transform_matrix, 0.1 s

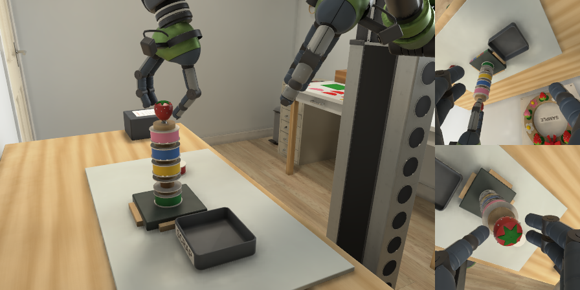R 631 132 234, 18 -21 -96, 63 -73 28, 43, tips 0 -31 145, 12 29 146, -12 30 146. L 502 353 297, 33 -29 -90, 66 75 0, 103, tips 0 61 146, 12 -59 147, -12 -59 147. Base. Camera 808 758 388, -39 -85 -34, -91 42 0
right matrix: 0.754 0.631 0.182 0.631 0.657 -0.725 -0.207 0.132 0.001 0.276 -0.961 0.234; gripper: 0.043; thumb: 0.000 -0.031 0.145; index: 0.012 0.029 0.146; middle: -0.012 0.030 0.146
left matrix: -0.673 0.664 0.326 0.502 0.598 0.748 -0.288 0.353 -0.435 0.000 -0.900 0.297; gripper: 0.103; thumb: 0.000 0.061 0.146; index: 0.012 -0.059 0.147; middle: -0.012 -0.059 0.147
base: 0.000 0.000 0.000

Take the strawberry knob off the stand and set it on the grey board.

right matrix: 0.743 0.644 0.185 0.631 0.670 -0.714 -0.205 0.131 0.000 0.276 -0.961 0.234; gripper: 0.034; thumb: 0.000 -0.023 0.145; index: 0.012 0.021 0.146; middle: -0.012 0.022 0.146
left matrix: -0.673 0.664 0.326 0.502 0.598 0.748 -0.289 0.353 -0.435 0.001 -0.900 0.297; gripper: 0.104; thumb: 0.000 0.061 0.145; index: 0.012 -0.060 0.146; middle: -0.012 -0.060 0.146
